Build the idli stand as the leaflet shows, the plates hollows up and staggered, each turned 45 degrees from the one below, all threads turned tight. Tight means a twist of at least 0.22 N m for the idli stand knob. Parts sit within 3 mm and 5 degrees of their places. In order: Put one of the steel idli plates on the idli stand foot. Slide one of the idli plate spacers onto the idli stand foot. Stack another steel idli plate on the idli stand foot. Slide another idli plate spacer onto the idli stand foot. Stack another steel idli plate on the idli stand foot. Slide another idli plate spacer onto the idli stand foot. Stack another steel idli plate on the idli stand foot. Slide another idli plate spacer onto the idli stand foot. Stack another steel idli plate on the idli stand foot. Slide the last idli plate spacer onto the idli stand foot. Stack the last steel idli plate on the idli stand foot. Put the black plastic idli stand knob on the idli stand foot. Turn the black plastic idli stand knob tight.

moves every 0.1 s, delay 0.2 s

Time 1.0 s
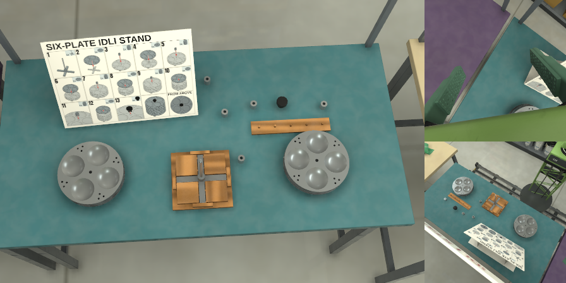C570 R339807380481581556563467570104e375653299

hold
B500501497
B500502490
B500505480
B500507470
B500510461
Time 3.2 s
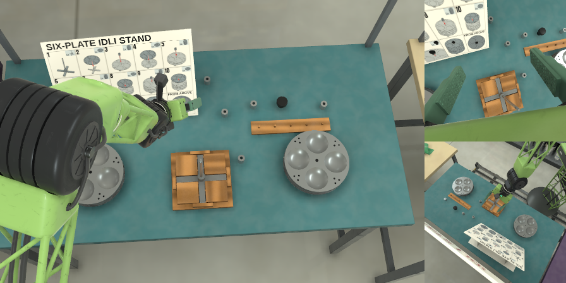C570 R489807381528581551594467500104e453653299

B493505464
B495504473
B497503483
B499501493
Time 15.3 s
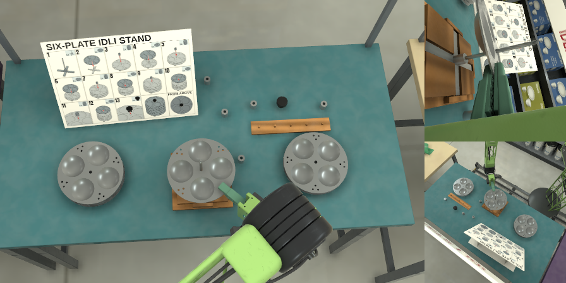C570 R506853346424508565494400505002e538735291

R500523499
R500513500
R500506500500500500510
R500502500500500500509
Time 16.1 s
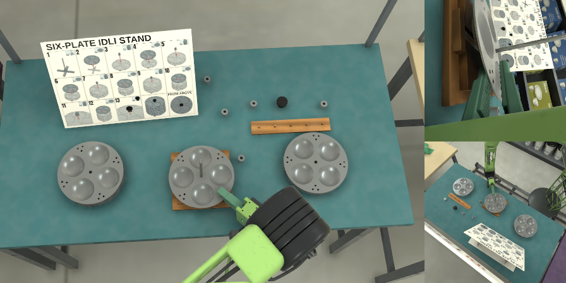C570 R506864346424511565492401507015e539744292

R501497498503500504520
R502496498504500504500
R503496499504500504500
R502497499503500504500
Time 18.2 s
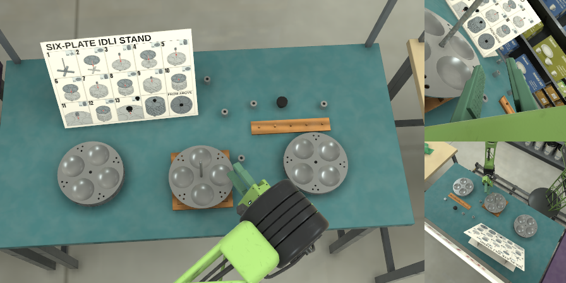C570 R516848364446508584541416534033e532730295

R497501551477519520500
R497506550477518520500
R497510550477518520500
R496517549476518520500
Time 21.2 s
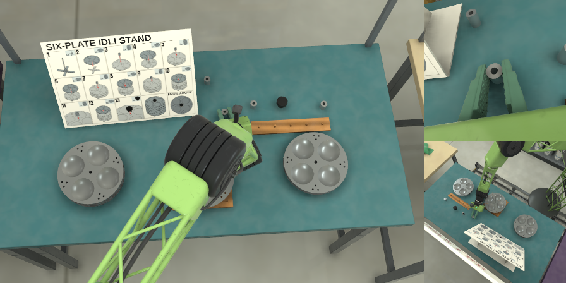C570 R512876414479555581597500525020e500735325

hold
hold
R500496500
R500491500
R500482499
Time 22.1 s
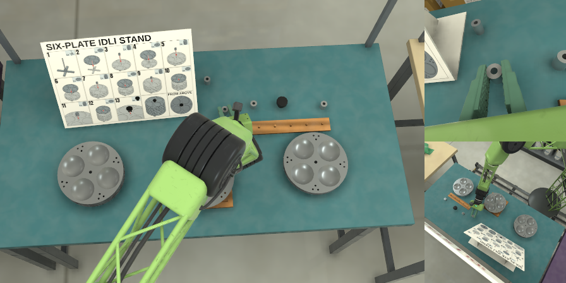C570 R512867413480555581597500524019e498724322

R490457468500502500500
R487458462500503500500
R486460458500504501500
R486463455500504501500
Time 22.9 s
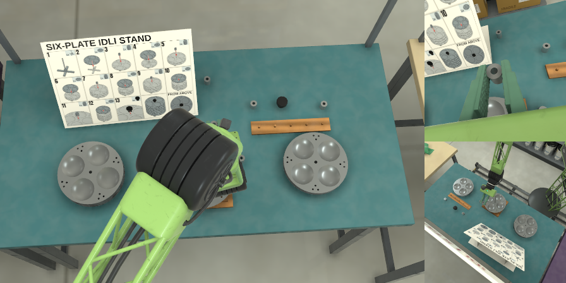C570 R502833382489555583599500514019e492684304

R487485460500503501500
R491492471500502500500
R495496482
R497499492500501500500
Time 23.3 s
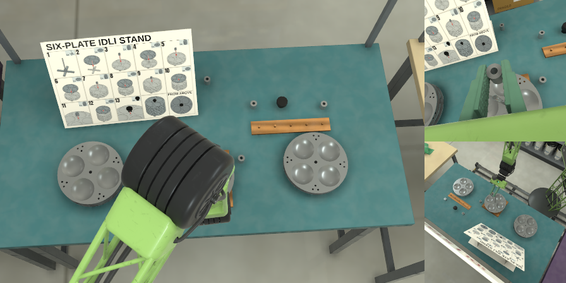C570 R496825363493555583600500508019e491675297

hold
hold
hold
R500503499
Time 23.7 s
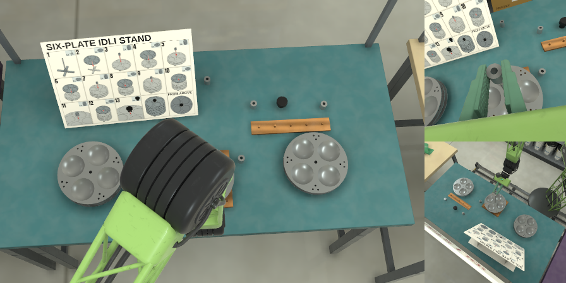C570 R495824360494555583600500507019e491674296

R500507500
R501509500
R500510500
R500508500
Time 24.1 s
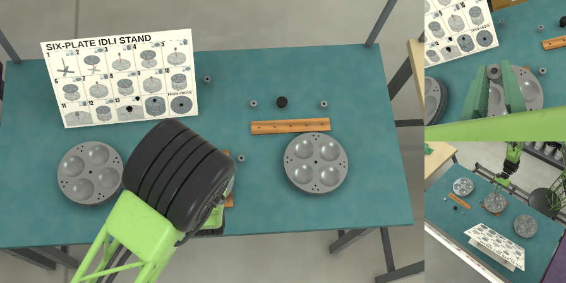C570 R495826360494555583600500507019e492676298

R500506501
R500503500
hold
hold
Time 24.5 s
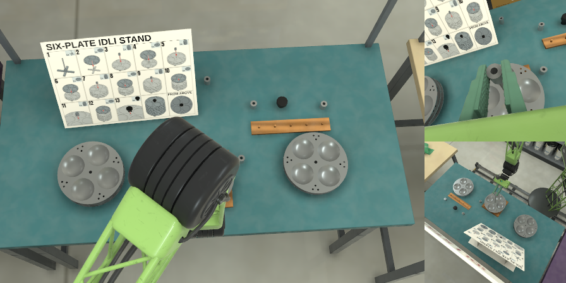C570 R496829360494555583600500507019e493679299

hold
R500506500
R500514500
R500525500
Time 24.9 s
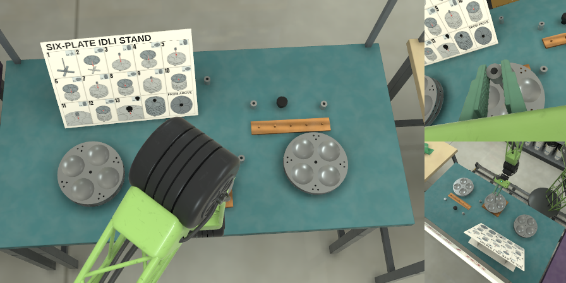C570 R495830360494555583600500507019e494680300

R500534500
R500540500
R500542500
R500541500
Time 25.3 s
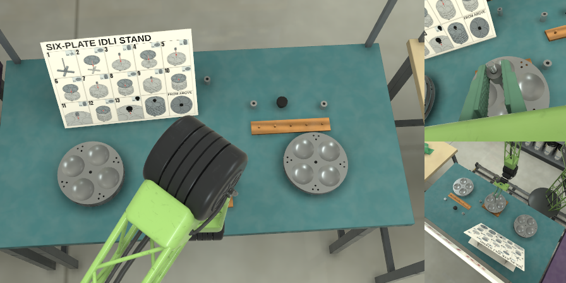C570 R496844360494555583600500507019e498693306

R500539500
R500533499
R500525499
R500514500
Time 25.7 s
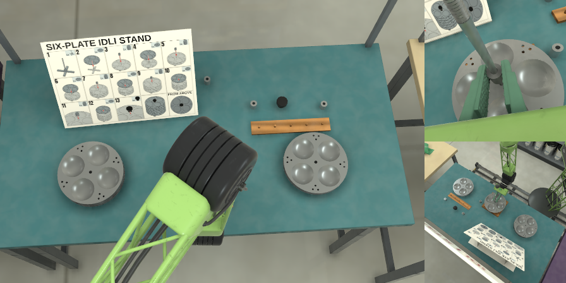C570 R495860360494555583600500507019e503710313

R500507500
R500502500
R500500500500500500515
R500499499
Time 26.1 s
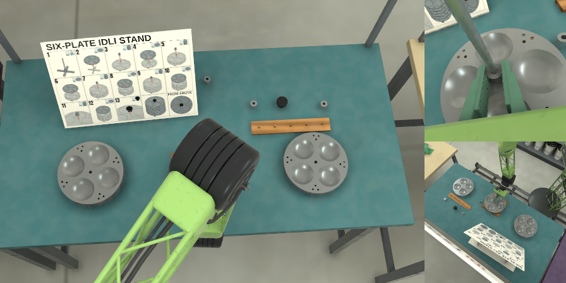C570 R496864360494555583600500507019e504714314

hold
R500499499
hold
hold
hold
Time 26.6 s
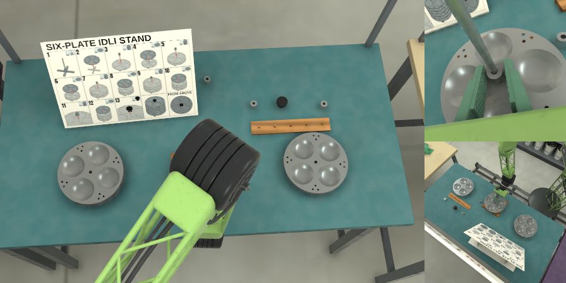C570 R496864359494555583600500507034e504714314

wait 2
R500498497
R501495492
R503490486500500499500
R506486481501499498500
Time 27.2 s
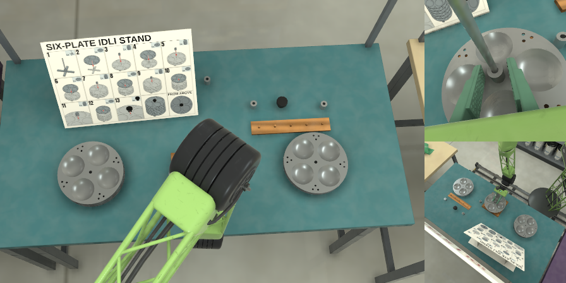C570 R496863358494555583600500507034e505713313

R516482478502498493500
R528481479503497487526
R541481483505495480500
R552483487507493475500
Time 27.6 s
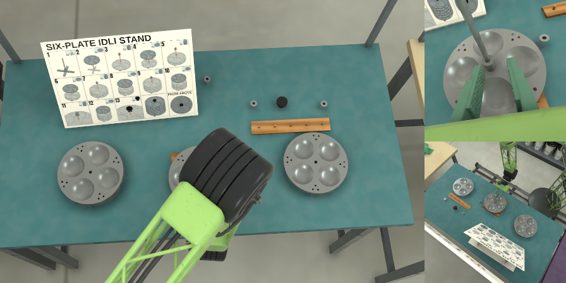C570 R503856349498554584599489509036e511707304

R559487488508492471500
R560490488509492469500
R561493489509492469500
R561495489509492469500
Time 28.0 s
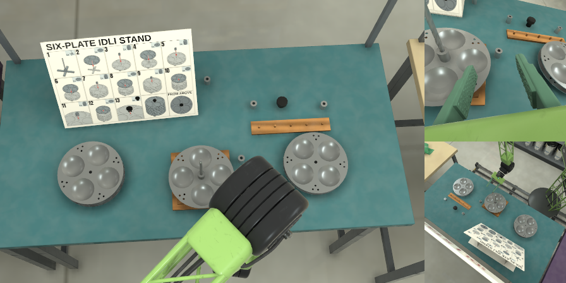C570 R527850344508542590584448517060e526708291

R560497489509492469500
R559501489509492469500
R559504489509492469500
R557507488508493470500
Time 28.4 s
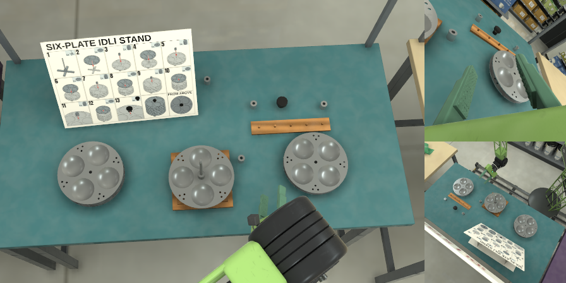C570 R553848340512524596549414516060e542717276

R550509489507494474500
R541509491507495478500
R529508494505496484500
R518506496503498490500
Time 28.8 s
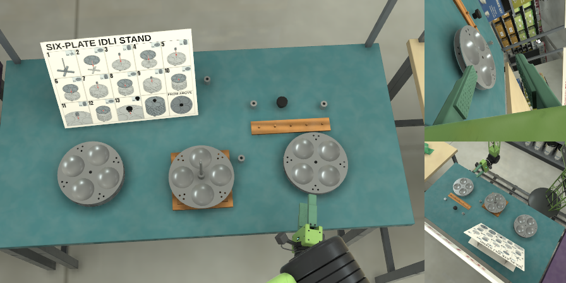C570 R575852335508509599510401508060e555732264

R508502498501499495500
hold
hold
hold
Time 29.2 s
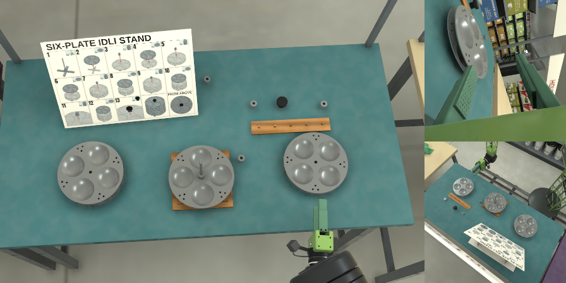C570 R580853334507506600500400506060e558736262

R500506504
R500512507
R500519512
R501521515
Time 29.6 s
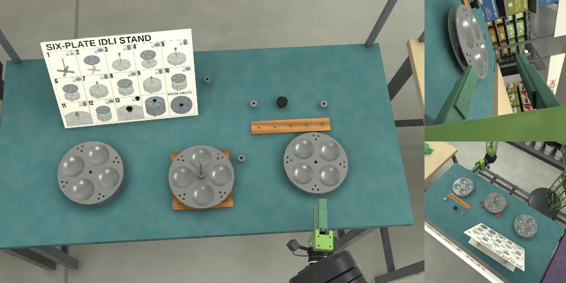C570 R580856336507506600500400506060e557739263

R501516517
R502509517
R502502518500501500500
R501501519
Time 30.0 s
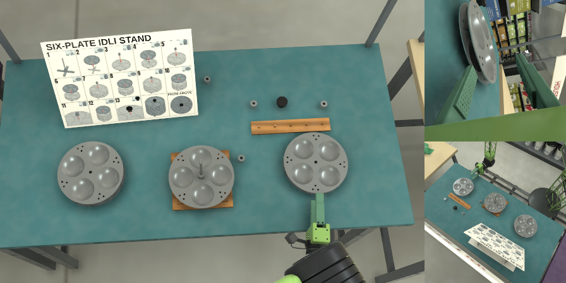C570 R580863343507506600500400506060e556746268

R501501518
R502500516
R501500513
R500500509500500500494
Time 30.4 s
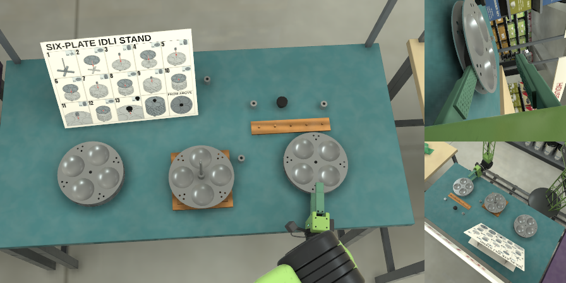C570 R581863350507506600500400506060e554747273

R500501505499500500500
R501501504497500501480
R500502504497500501500
R500502503497500500478
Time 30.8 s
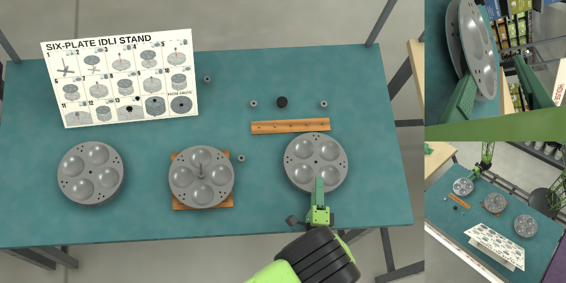C570 R581863354507508599501400508047e552746275

R501503503497500500500
R501502503497500500478
R500504504496500500500
R500504503496500500500
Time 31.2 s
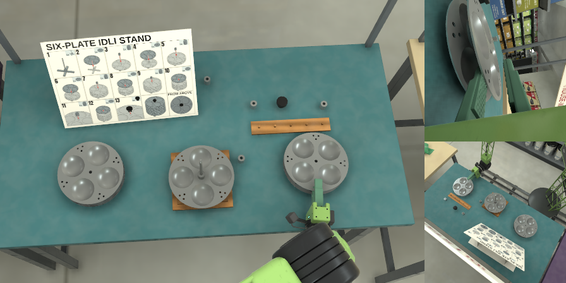C570 R581864355507512599501401512018e552745276

R500502502
hold
hold
R500500500500500500489
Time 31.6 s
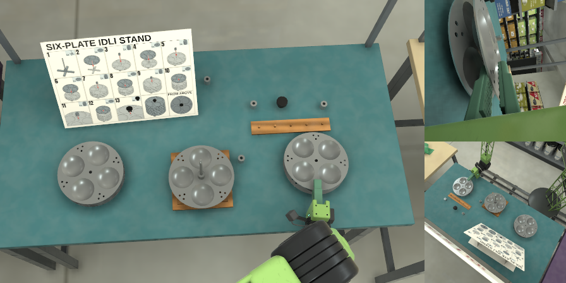C570 R581866356507515599501401515011e551744277

hold
R500500500
hold
hold
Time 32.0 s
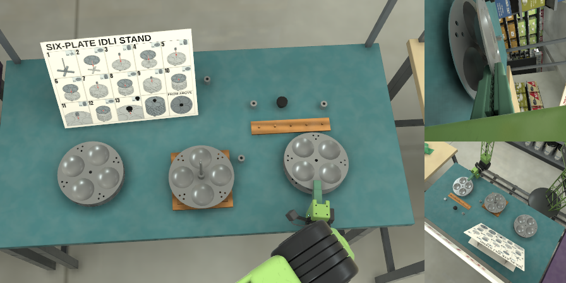C570 R581866356507515599501401515002e551745277

hold
R500500500
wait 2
R500496500501500500500
R500491499503500500500
R498482499506500500500
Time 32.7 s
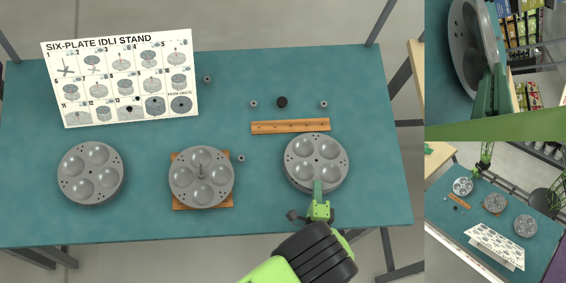C570 R581865356507515599501401515002e551744277

R496475498508500499500
R489468499509499499500
R480464499508499500500
R469462500505498500500
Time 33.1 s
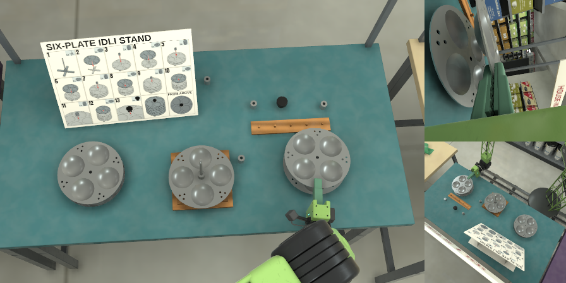C570 R579855355507505600500400505002e550740276

R460463500503497500500
R455465499502497500500
R452468498501497500500
R449471497501496500500
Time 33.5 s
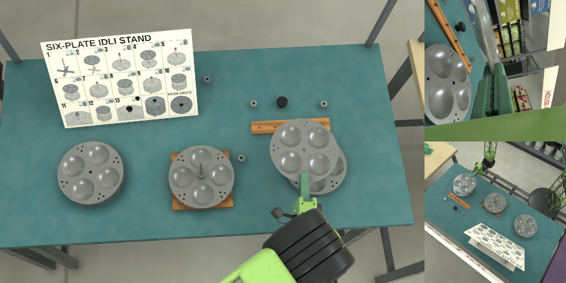C570 R563839355504500600501400500002e543725279

R448474496501496500500
R447478494501497500500
R446479492500497500500
R445482491500497500500
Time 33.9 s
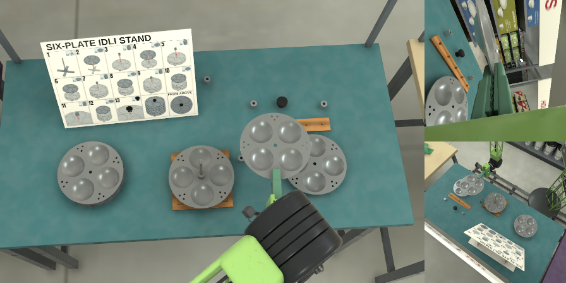C570 R541828352500500600501400500002e534713284

R444485489501497500500
R445490487501497500500
R446495486500497500500
R451500486500497500500
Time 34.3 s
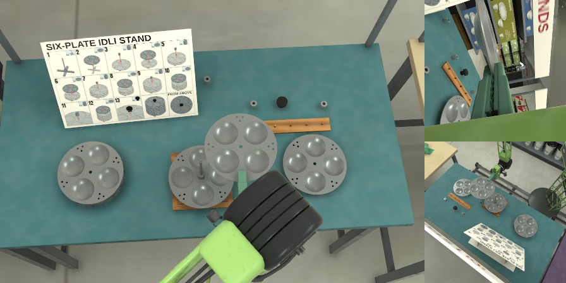C570 R517821347496500600500400500002e526706290

R458504488
R470506490500498500500
R481505494
R492503497
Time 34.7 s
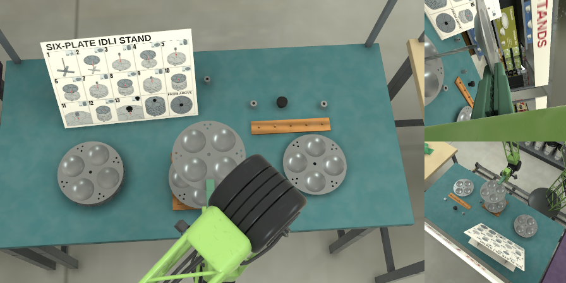C570 R499822342494501600500400501002e521709297

hold
R500500500
R500500500501500500500
hold
hold
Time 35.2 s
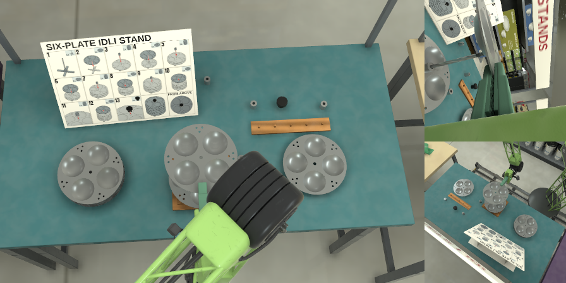C570 R497823341493501600500400501002e521710298

R500503500
R499507500
R499511500501501500500
R499513499
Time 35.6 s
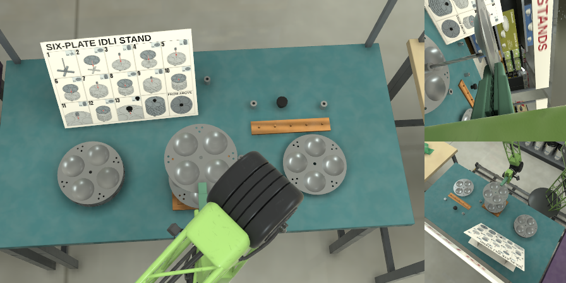C570 R497824341493500600500400500002e521712298

R499512499
R500509500
R500506500
R500506500
